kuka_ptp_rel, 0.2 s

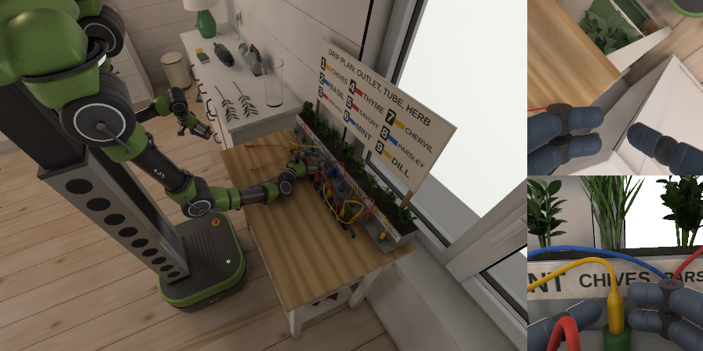R joints -4 7 60 120 -43 -43, 686 -121 821, 100 0 8, 0 -100 5, 18, tips 0 -18 130, 12 17 130, -12 17 130. L joints -7 -40 142 -18 -103 -44, 271 210 840, 44 -21 -87, -52 73 -44, 17, tips 0 18 130, 12 -17 130, -12 -17 130. Torso joints 600. Base. Camera 244 -739 1608, 18 62 -77, 92 -38 -9

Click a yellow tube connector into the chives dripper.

R: PTP_REL {A1 -0.14, A2 -1.88, A3 2.82, A4 -0.76, A5 0.58, A6 1.10}
R: GRIP(16.1)
R: SET_thumb({thumb_x 0.0, thumb_y 1.9, thumb_z -0.1})
R: SET_index({index_x 0.0, index_y -2.4, index_z -0.2})
R: SET_middle({middle_x 0.0, middle_y -2.7, middle_z 0.4})
L: GRIP(17.6)
